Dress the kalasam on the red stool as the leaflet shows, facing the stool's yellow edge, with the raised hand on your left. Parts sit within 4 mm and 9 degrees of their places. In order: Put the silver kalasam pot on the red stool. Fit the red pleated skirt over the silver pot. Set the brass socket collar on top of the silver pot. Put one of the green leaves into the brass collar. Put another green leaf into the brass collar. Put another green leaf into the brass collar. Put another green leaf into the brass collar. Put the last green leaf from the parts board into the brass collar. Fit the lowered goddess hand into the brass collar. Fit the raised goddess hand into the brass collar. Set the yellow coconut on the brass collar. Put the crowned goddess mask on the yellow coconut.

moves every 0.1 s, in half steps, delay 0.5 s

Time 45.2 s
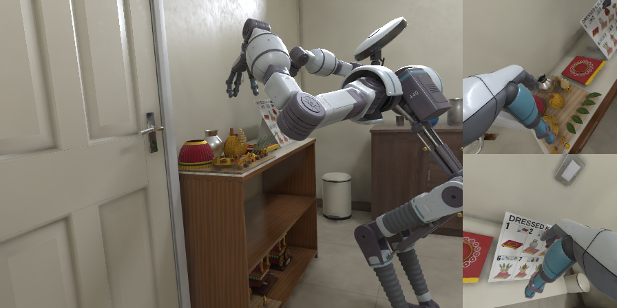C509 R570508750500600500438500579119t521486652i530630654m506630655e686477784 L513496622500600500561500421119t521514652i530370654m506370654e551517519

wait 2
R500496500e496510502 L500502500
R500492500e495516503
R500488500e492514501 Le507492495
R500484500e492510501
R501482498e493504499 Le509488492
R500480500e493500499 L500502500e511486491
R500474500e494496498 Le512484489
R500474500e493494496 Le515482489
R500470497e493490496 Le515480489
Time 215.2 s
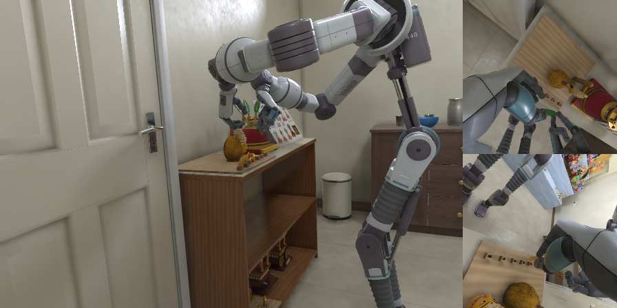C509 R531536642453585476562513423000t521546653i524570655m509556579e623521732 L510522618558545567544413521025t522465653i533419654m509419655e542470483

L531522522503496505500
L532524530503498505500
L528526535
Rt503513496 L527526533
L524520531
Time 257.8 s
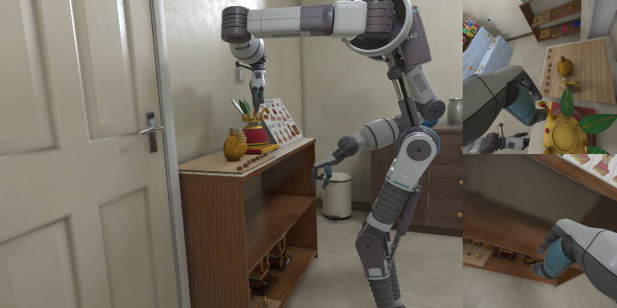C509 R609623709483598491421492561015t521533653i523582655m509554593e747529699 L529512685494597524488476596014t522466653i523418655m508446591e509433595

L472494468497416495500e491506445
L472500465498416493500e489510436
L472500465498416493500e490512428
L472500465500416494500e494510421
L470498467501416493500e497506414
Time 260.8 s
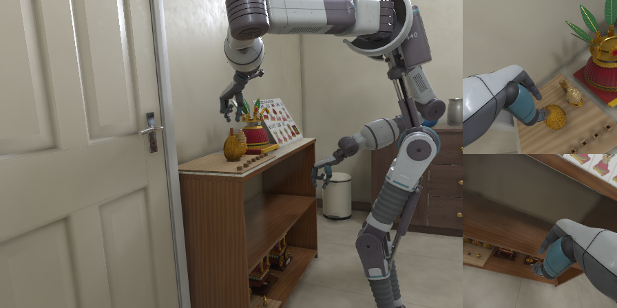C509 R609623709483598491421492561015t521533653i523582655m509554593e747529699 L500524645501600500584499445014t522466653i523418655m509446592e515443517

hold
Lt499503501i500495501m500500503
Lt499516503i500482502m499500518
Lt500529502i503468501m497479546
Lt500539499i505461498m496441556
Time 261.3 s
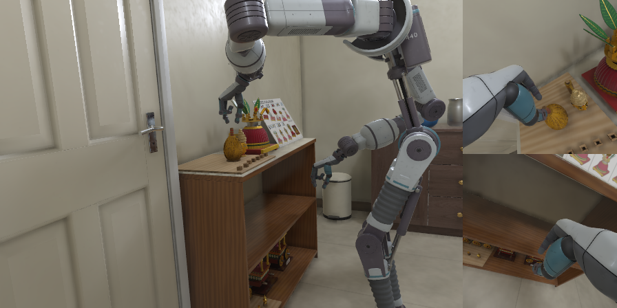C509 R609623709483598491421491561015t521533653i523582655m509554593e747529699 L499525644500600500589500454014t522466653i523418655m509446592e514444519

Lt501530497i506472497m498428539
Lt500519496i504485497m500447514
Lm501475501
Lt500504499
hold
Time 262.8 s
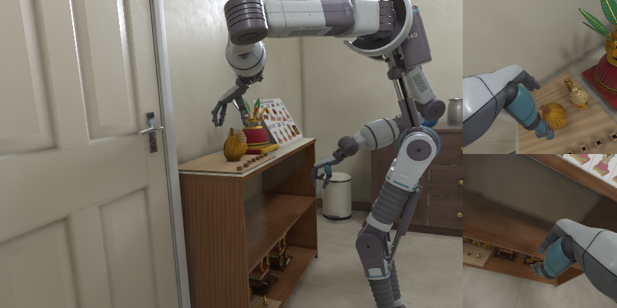C509 R609623709483598491421492561015t521533653i523582655m509554593e747529699 L499530644500600500589500454109t521506653i529379656m506374655e514446519

L500546500t500502500m500501500e501522508
L500528500
L502516501t500501500
L500506500
hold
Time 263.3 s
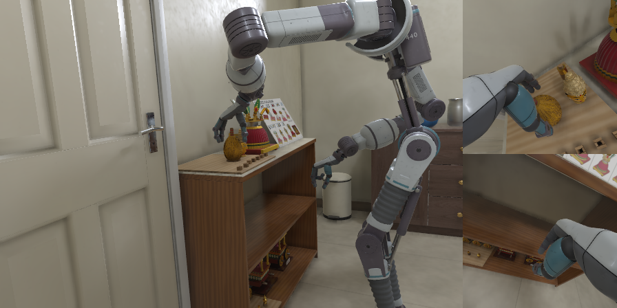C509 R609623709483598491421492561015t521533653i523582655m509554593e747529699 L498550644500600500589500454096t522499654i530383655m506381655e513456523

L500500500t500499500i500501500m500501500
Lt500496500i500504500m500505500
hold
Lt500496500i500504500m500505500
Lt500496500i500504500m500505500
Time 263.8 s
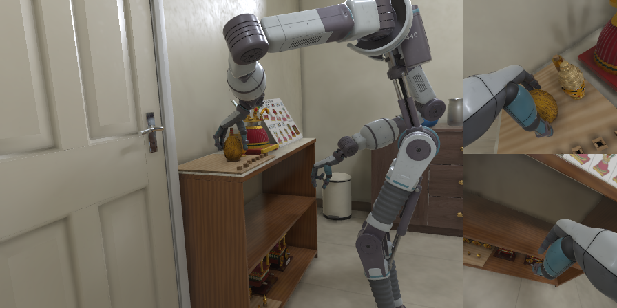C509 R609623709483598491421491561015t521533653i523582655m509554593e747529699 L498556644500600500589500454100t521502653i530382655m506382655e513458524

Lt500496500i500504500m500505500
Lt500496500i500504500m500505500
Lt500496500i500504500m500505500
Lt500496500i500504500m500505500
Lt500501500i500504500m500505500
Li500504500m500501500
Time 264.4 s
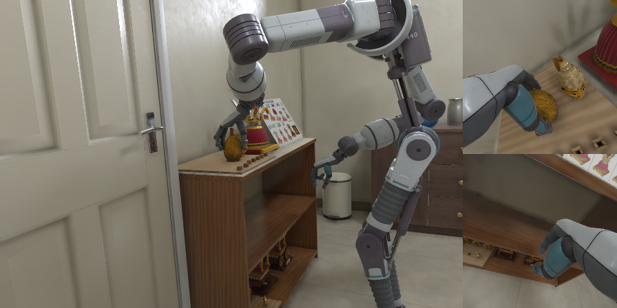C509 R609623709483598491421492561015t521533653i523582655m509554593e747529699 L498555644500600500589500454088t522497653i530388655m506388655e513458524

Li500504500
Li500505500m500499500
Lt500491500i500505500m500503499
Lt501480500i500511500m500507499
Lt501472498i500516498m500510498
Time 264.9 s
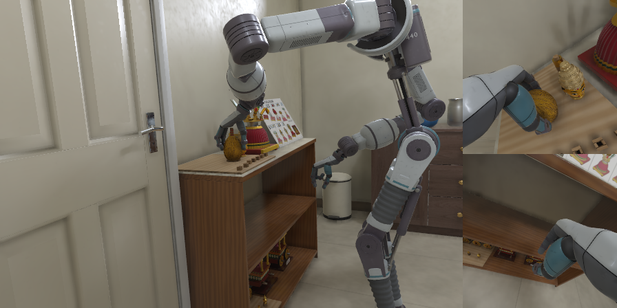C509 R609623709483598491421492561015t521533653i523582655m509554593e747529699 L498555644500600500589500454079t522494653i530395655m506395655e513458524

Lt501474498m500509499
L500494500t501473498i499518498m500511499
L500486500
L500462500
L500436500
L500406500e500452484
L501392498e501442483
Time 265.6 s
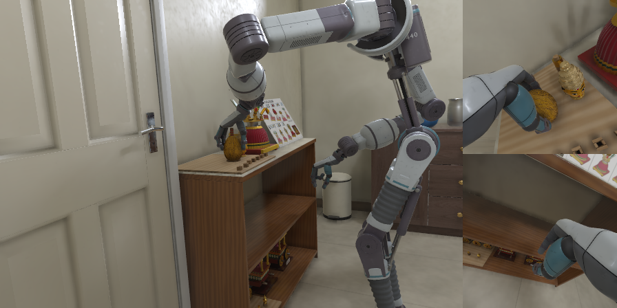C509 R609623709483598491421492561015t521533653i523582655m509554593e747529699 L498555644500600500589500454074t522491653i530397655m506396654e513458524

L503384500e503442484
L502388501e505448485
L500414500498502499500e503462490
L500444500e502474494
L501474498e501488498
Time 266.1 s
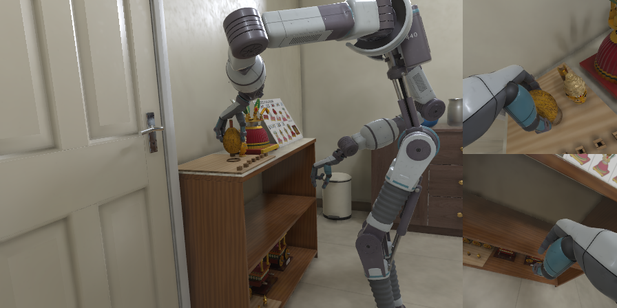C509 R609623709483598491421492561015t521533653i523582655m509554593e747529699 L498543644499600500589501454074t522492654i530398655m506397655e514452521

L500488500e500494500
Le500498500
hold
hold
L509488511
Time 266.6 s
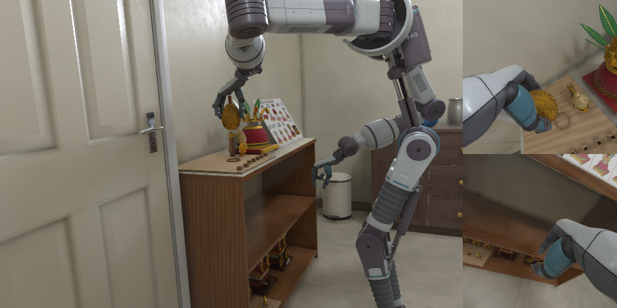C509 R609623709483598491421492561015t521533653i523582655m509554593e747529699 L499519644500600500588500453074t522492654i530398655m506397655e515441518

L522474521
L539452541
L554436557e479466561
L566426567e476456577
L568424568499502502500e478454581
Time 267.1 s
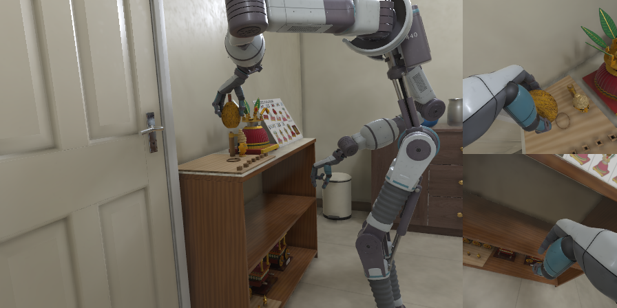C509 R609623709483598491421492561015t521533653i523582655m509554593e747529699 L499518644500600500588500453074t522492654i530398655m506397655e514440518

L564428570e481458587
L557434575498502499500e485460595
L546452591498502499500e486466606
L535474606e488480619
L525484616500502500500e495484622
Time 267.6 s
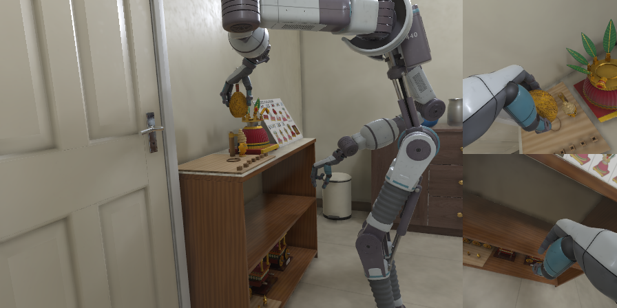C509 R609623709483598491421491561015t521533653i523582655m509554593e747529699 L509505655500600500588500453074t522492654i530398655m506397655e510434530

L518494618e502494620
L513512611500502500500e506508613
L511530598e508518602
L506560576502502501500e506534576
L500576552e503544552
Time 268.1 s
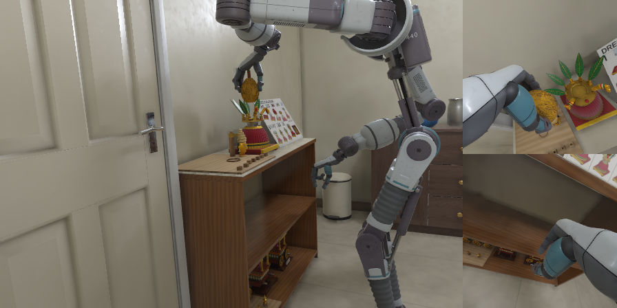C509 R609623708483598491421492561015t521533653i523582655m509554593e747529699 L523491678500600499588500452074t522492654i530398655m506397655e506425557

L496568526t500473497e501538527
L496548507
L497520497
hold
hold
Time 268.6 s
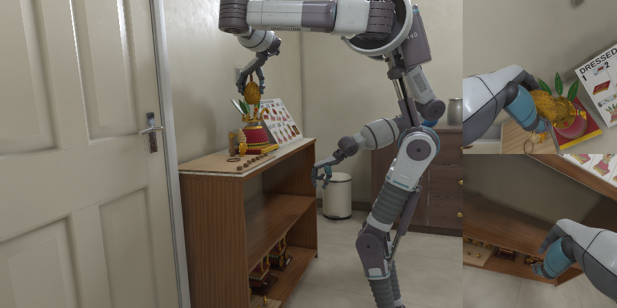C509 R609623709483598491421492561015t521533653i523582655m509554593e747529699 L526500707499600498587499450074t522492654i530398655m506397655e508430589

hold
hold
L497500500
L497502500
L497506500
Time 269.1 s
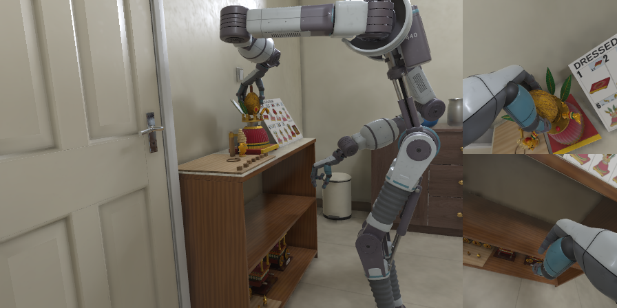C509 R609623709483598491421491561015t521533653i523582655m509554593e747529699 L526508709499600499587500450074t521492653i530398655m506397655e508434590

L497506500498502499500
L499508502
L500508500500500500500
L501508498
L501506498
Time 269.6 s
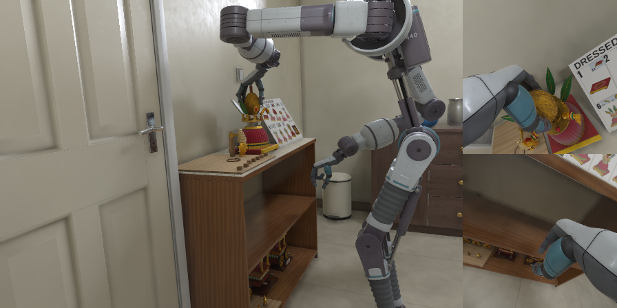C509 R609623709483598491421492561015t521533653i523582655m509554593e747529699 L525509709499600499587500450074t521492653i530398655m506397655e508435590

L500508500
L500510500
L500508500
L500506500
L500506500
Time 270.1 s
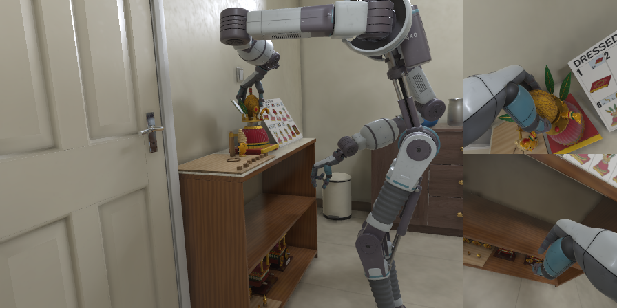C509 R609623709483598491421492561015t521533653i523582655m509554593e747529699 L525512709499600498587500450074t521492653i530398655m506397655e507437590

L501508498t501480499i500513499m501507499
Lt500493500i500504500m500503500
Lt500501500i500499500m500499500
L500500500
Li500499500m500499500
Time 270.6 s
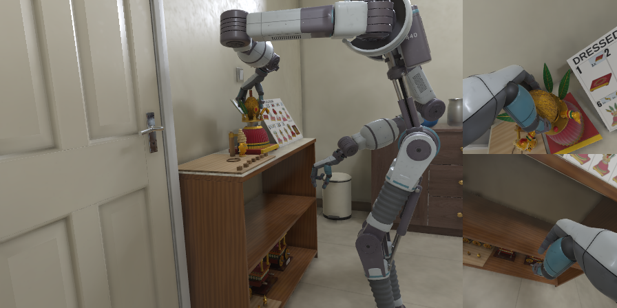C509 R609623709483598491421492561015t521533653i523582655m509554593e747529699 L525514709499600498587500450074t521492653i530398655m506397655e507438590

Lt499500500i500499500m500499500
Lt500502500i500497500m500497500
Lt500504500i500496500m500496500
hold
L500496500t500501500i500497500m500497500
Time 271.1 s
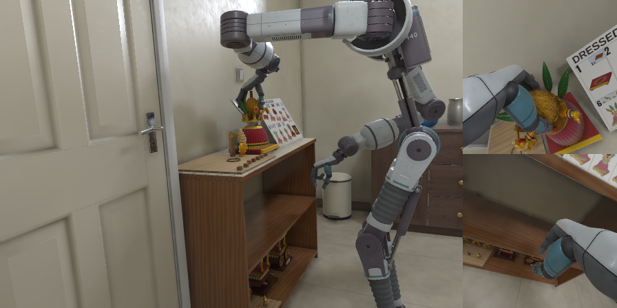C509 R609623709483598491421492561015t521533653i523582655m509554593e747529699 L525515709499600498587500450078t521494653i530396655m506395655e507439590

L501490498t500498500
L501476498t500497500i500498500
L501456498
L503434500e501462496
L503418500e502450494
L501412498t500499500e504450493
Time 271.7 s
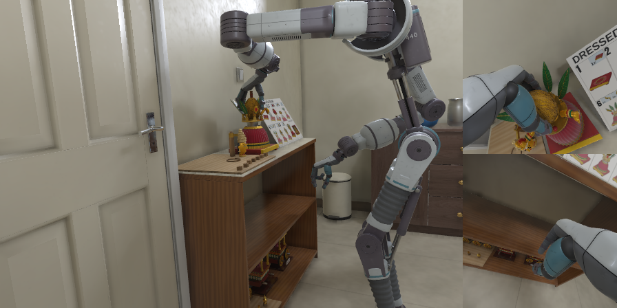C509 R609623709483598491421492561015t521533653i523582655m509554593e747529699 L525515709499600498587500450086t521498653i530391655m506390655e507439590

L500414500e505454494
L500430500e504462495
L500452500e503474497
L500474500
hold
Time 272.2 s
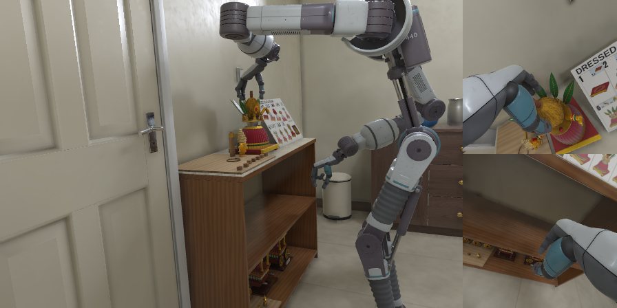C509 R609623709483598491421491561015t521533653i523582655m509554593e747529699 L525499709499600499587500450084t521495653i530390655m506390655e508431589

hold
hold
L492502488t500503500i500497500m500497500
L482508472500500497500
L467516446498500496500
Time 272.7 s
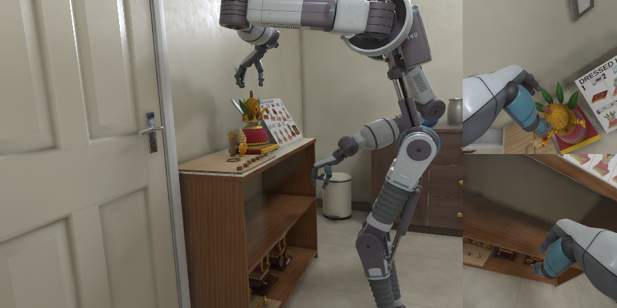C509 R609623709483598491421491561015t521533653i523582655m509554593e747529699 L525485709499600498587500450084t521495653i530390655m506390655e509423588

L456524425498500493500e488512419
L450536417497500492500e489516409
L450546417497500492500e492528411
L456568428494500492500e494540424
L461582441497500492500e498544438
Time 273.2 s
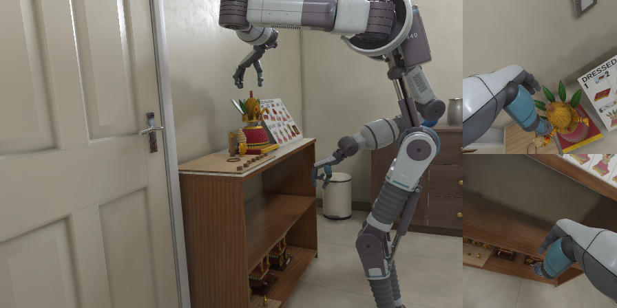C509 R609623709483598491421492561015t521533653i523582655m509554593e747529699 L522487703501600498587498450089t521497653i530387655m506387655e507425581

L466596450497500492500e499548449
L471602451495500493500e501550456
L472594455495500493500e501546462
L474582459498500493500e503538466
L481564470498500496500
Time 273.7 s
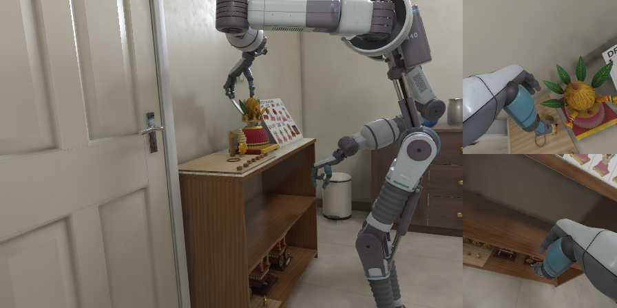C509 R609622709483598491421491561015t521533653i523582655m509554593e747529699 L511500684508600495586491450089t521497653i530387655m506387655e505430562

L487538481498500499500
L497518492
hold
L500498500500500500500
hold
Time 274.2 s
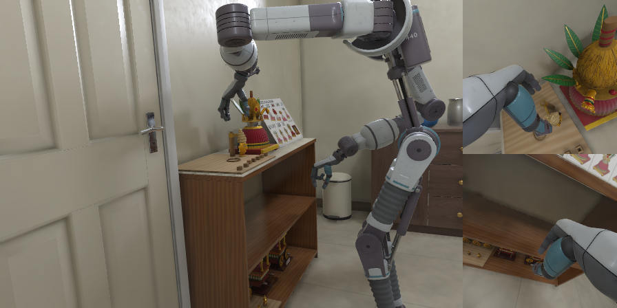C509 R609623709483598491421492561015t521533653i523582655m509554593e747529699 L504524672515599491585483450089t521497653i530387655m506387655e506443551

L500502500
L499510502
L497522500
L498540499500498500500
L498554499
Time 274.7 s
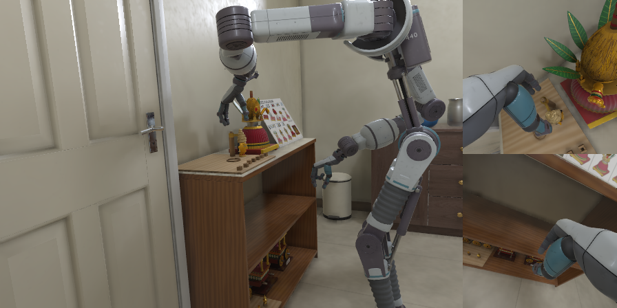C509 R609623709483598491421491561015t521533653i523582655m509554593e747529699 L503528670515598491585482450089t521497653i530387655m506387655e506445549

L498554499e500524506
L497544500e500516506
L500530500
L502518501
hold
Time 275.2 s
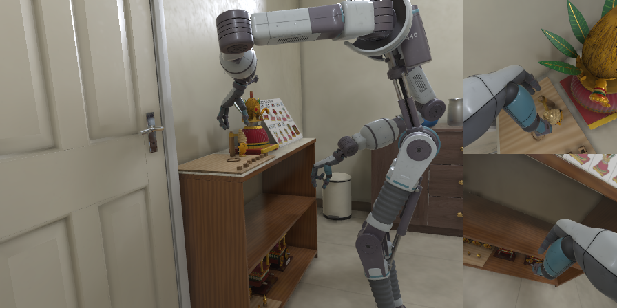C509 R609623709483598491421492561015t521533653i523582655m509554593e747529699 L503534670515598491585482451089t521497653i530387655m506387655e506448549

L500502500
Lt500498500i500501500m500502500
Lt500495500i500505500m500505500
hold
Lt500495500i500505500m500505500
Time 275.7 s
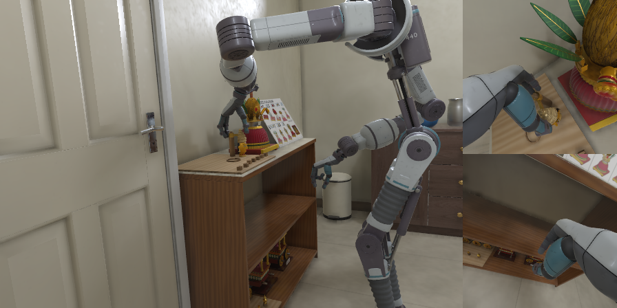C509 R609623709483598491421491561015t521533653i523582655m509554593e747529699 L503543670515598491585482451089t521497653i530387655m506387655e506453550

Lt500496500i500505500m500505500
Lt500496500i500505500m500505500
Lt500496500i500505500m500505500
Lt500496500i500505500m500505500
Lt500496500i500505500m500505500
Lt500498500i500501500m500501500
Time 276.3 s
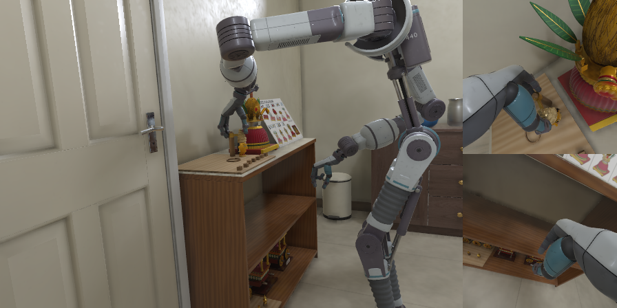C509 R609623709483598491421492561015t521533653i523582655m509554593e747529699 L503543670515598491585482451077t521491653i530394655m506394655e506453550

Lt500493500i500503500m500501499
Lt501489500i500506500m500503499
Lt501488499i500507499
L500496500t501488499i500508499m500505499
L500490500t500488499i499509499m501506499
L500478500
L500466500
L500452500
L500444500e500468494
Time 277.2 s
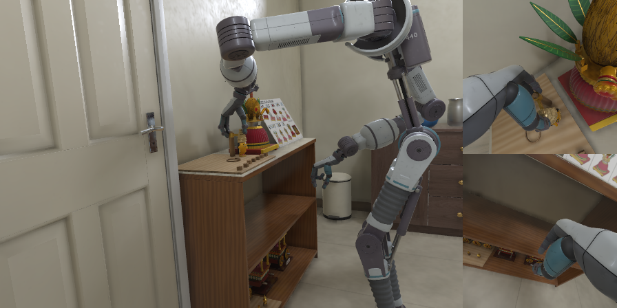C509 R609623709483598491421491561015t521533653i523582655m509554593e747529699 L503543670515598491585482451068t522487653i530398655m505398655e506453550

L500450500e500470494
L500464500e500478497
L501484498
hold
hold
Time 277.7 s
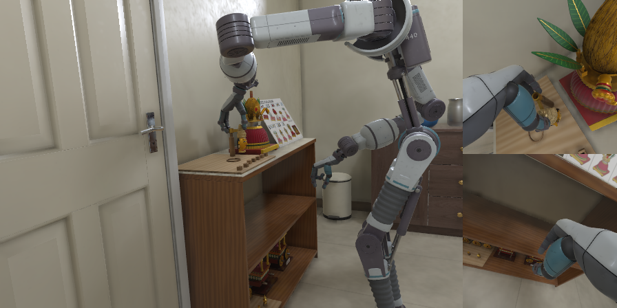C509 R609623709483598491421491561015t521533653i523582655m509554593e747529699 L503536670515598491585483451067t521487653i530399654m506399654e506450549

hold
L503484500
L505466497
L512438495
L518416492501502498500e502456486
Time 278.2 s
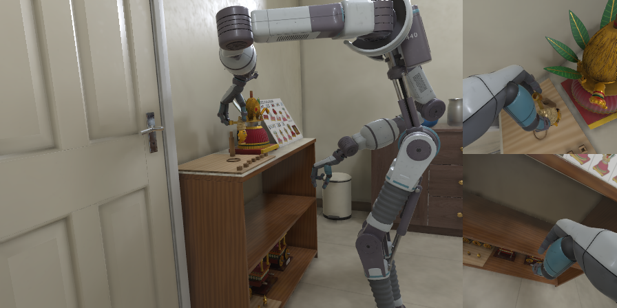C509 R609623709483598491421492561015t521533653i523582655m509554593e747529699 L503528670515598491585483451067t521487653i530399654m506399654e506445549

L522398493e503444487
L525392495498502499500e505444491
L529390503498502499500e504446501
L531394513e502448513
L535402527498502499500e501450530
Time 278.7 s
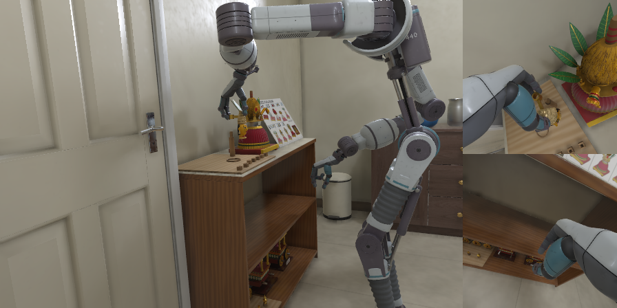C509 R609623709483598491421492561015t521533653i523582655m509554593e747529699 L505516669515599492585483450067t521487653i530399654m506399654e506440546

L539406541498504499500e501450543
L544432559e499458565
L546466576498502499500e498474585
L547486590e499484597
L547500596501502498500e504492603
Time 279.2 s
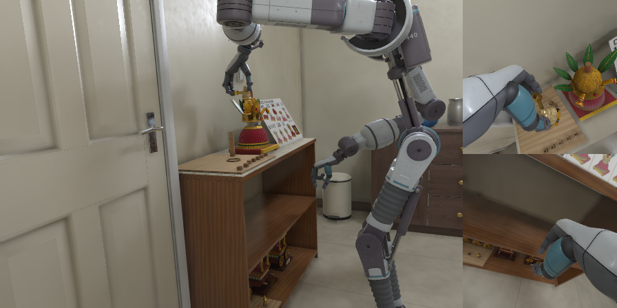C509 R609623708483598491421492561015t521533653i523582655m509554593e747529699 L512490670515598492585483450067t521487653i530399654m506399654e507428546

L544518590e505502599
L539528578500502500500e505510586
L527532555500502500500e505514562
L514522533
L504510514
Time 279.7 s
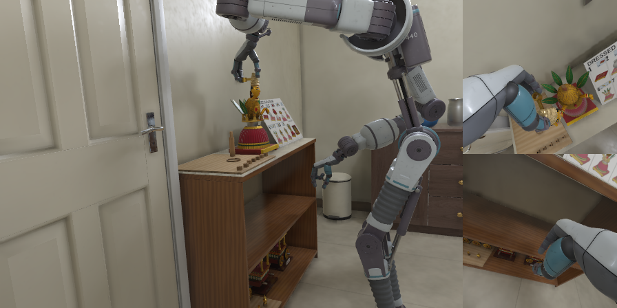C509 R609623709483598491421491561015t521533653i523582655m509554593e747529699 L523478689516598491583482448067t521487653i530399654m506399654e507419565

L502506501
hold
hold
hold
L499504502
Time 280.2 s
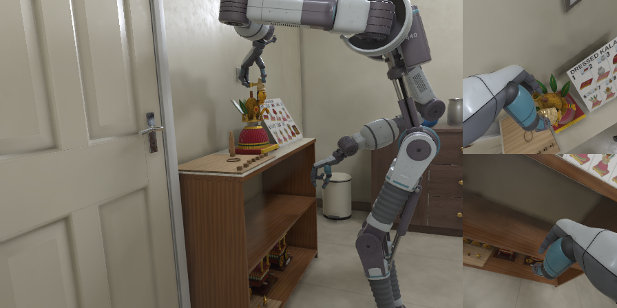C509 R609623709483598491421491561015t521533653i523582655m509554593e747529699 L531484705516598490582481447067t521487653i530399654m506399654e508420585

L499506502
L497508500
L496510502500498500500
L497510503
L499510502
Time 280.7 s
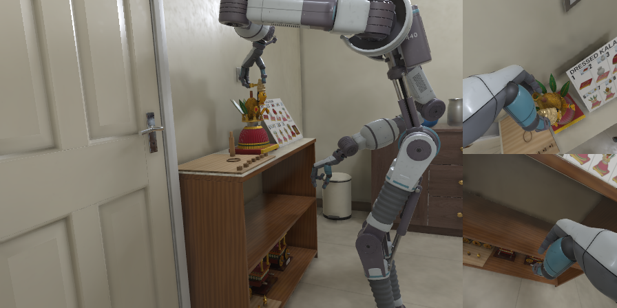C509 R609623709483598491421492561015t521533653i523582655m509554593e747529699 L531485705516598491582482447067t521487653i530399654m506399654e508421585

L499508502
L500510500
L500508500
L500508500
L500508500
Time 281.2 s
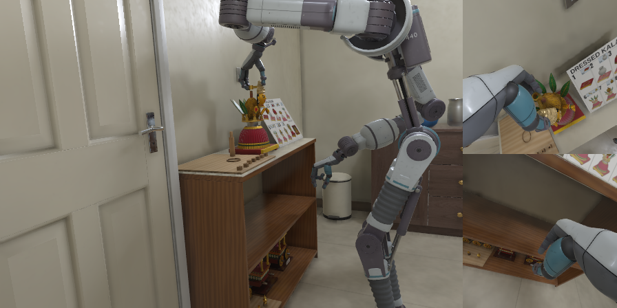C509 R609623709483598491421492561015t521533653i523582655m509554593e747529699 L530487705516598491583481447067t521487653i530399654m506399654e508423586

L500510500
L500510500
L500510500
L500510500
L500512500
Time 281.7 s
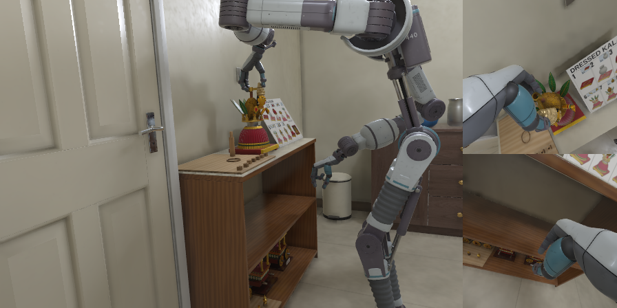C509 R609623709483598491421492561015t521533653i523582655m509554593e747529699 L530490706516598491583482447067t521487653i530399654m506399654e508424586

L500510500
L500510500
L500510500
L500512500e500500500
L500510500
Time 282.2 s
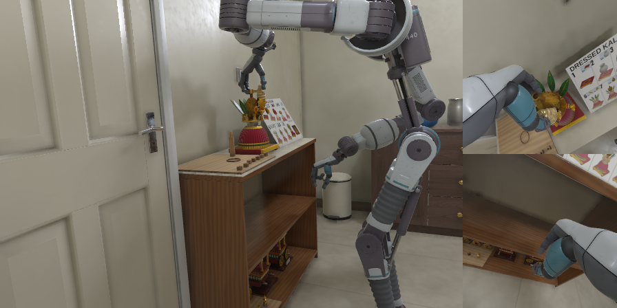C509 R609623709483598491421492561015t521533653i523582655m509554593e747529699 L530493705516598491583481447067t521487653i530399654m506399654e508426586

L500510500
L500510500
L500508500
L500504500
L500500500
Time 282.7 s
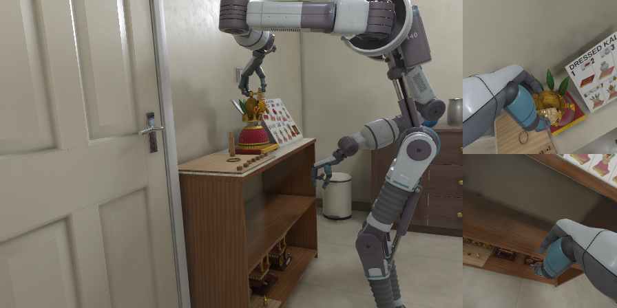C509 R609623709483598491421492561015t521533653i523582655m509554593e747529699 L530496705516598491583481447067t521487653i530399654m506399654e508427586

hold
hold
hold
hold
hold
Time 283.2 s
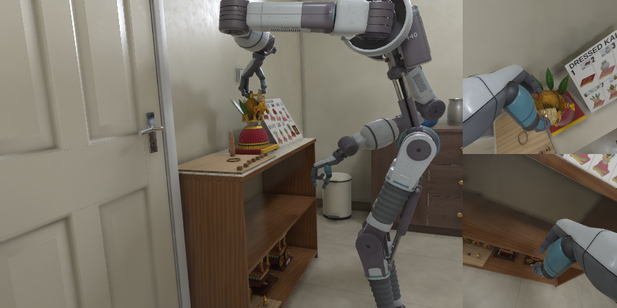C509 R609623709483598491421492561015t521533653i523582655m509554593e747529699 L530497705516598491583482447067t521487653i530399654m506399654e508428586

Lt501488499i500507500m500504500
Lt501494500i500503500m500502500
Lt500501500i499500500m501500500
Li499500500m500499500
Li500499500
Lt500501500m500499500
Lt500502500i500498500m500498500
Lt500505500i500494500m500494500
Lt500507500i500491500m500491500
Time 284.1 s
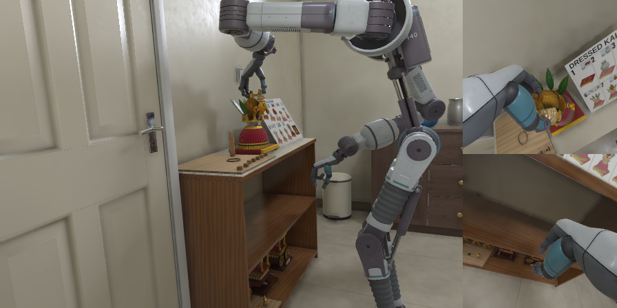C509 R609623709483598491421492561015t521533653i523582655m509554593e747529699 L530497705516598491583482447069t522488653i530398655m506398655e508428586

Li500492500m500492500
hold
hold
hold
L500496500
